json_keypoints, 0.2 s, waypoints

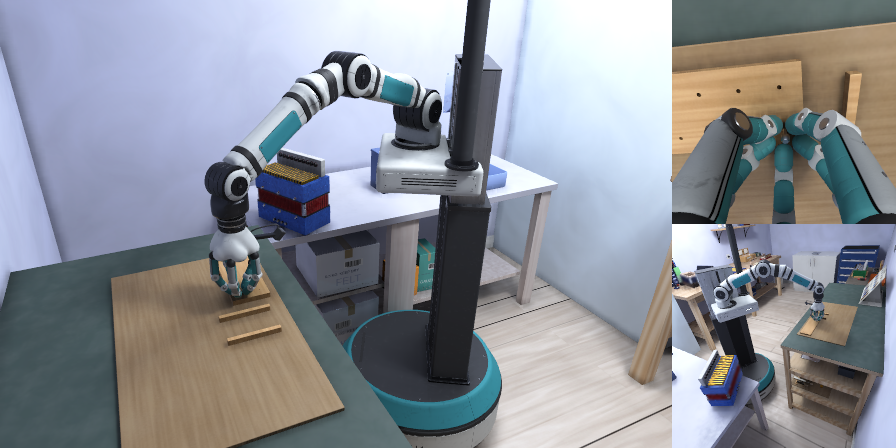R 445 587 890, 0 0 -100, 48 88 0, 16, tips 0 -16 147, 16 -5 147, 10 13 147, -10 13 147, -16 -5 146. Base. Camera 105 1497 1510, 12 -89 -44, -99 -13 -1
{"arm": {"points": [445.4, 588.0, 1009.5, 436.7, 571.6, 889.6, 454.2, 603.3, 889.5], "thumb": [0.0, -15.9, 146.6], "index": [15.5, -5.1, 147.2], "middle": [9.6, 13.0, 146.7], "ring": [-9.6, 13.0, 146.5], "little": [-15.5, -4.7, 146.4]}, "base": [0.0, 0.0, 0.000]}

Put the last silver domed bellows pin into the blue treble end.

{"arm": {"points": [445.3, 587.8, 1009.6, 438.9, 575.6, 889.7, 451.8, 598.8, 889.6], "thumb": [0.0, -10.8, 146.6], "index": [9.6, -3.1, 146.2], "middle": [7.2, 9.5, 146.7], "ring": [-7.1, 9.5, 146.5], "little": [-12.1, -3.7, 146.4]}}
